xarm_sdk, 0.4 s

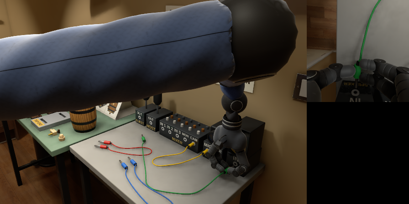R 854 -367 38, 2 0 -100, -8 100 0, 6, tips 0 -16 159, 15 12 160, -15 14 161. Camera 194 -773 595, 59 72 -37, 77 -63 0
arm.set_servo_cartesian([853.9, -367.2, 38.1, -179.9, 1.0, -175.4])
arm.set_gripper_position(35)
arm.move_thumb(0.0, -16.1, 158.9)
arm.move_index(15.2, 11.7, 159.9)
arm.move_middle(-15.2, 13.6, 160.9)

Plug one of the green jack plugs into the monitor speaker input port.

arm.set_servo_cartesian([860.0, -367.8, 38.3, -179.6, 4.8, -175.4])
arm.set_gripper_position(0)
arm.move_thumb(0.0, -13.0, 157.4)
arm.move_index(15.2, 10.4, 158.9)
arm.move_middle(-15.2, 10.5, 159.1)
